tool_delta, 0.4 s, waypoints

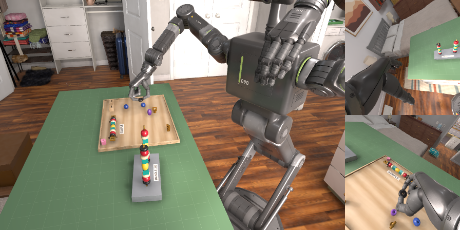R -154 546 1062, 13 95 -28, -91 1 -41, 11, tips 18 28 107, 18 64 108, 6 44 68, -10 41 60, -21 41 55. L 234 204 541, 0 100 0, 77 0 64, 96, tips 15 12 123, 21 -106 124, 4 -106 125, -13 -107 122, -28 -104 102. Base. Camera 643, 0 51 86, 100 0 0

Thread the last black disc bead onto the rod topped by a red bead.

R602526496495500512496t500503498i500496498m500500500r500500500l500500500 L500500500500500500500 B500500500
